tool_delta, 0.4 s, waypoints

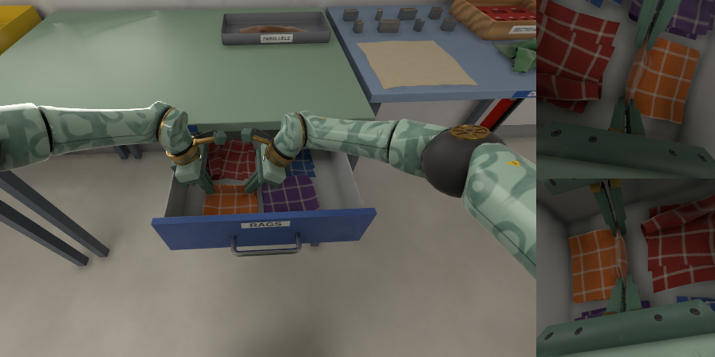R -47 535 389, -54 83 -10, -8 7 99, 4. L -152 537 386, 25 97 -5, 7 -7 -99, 4. Base. Head -3 52. Camera 1274, 0 79 61, 100 0 0

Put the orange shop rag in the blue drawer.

R501501500500500500520 L500499499500500500520 B500500500 E501499
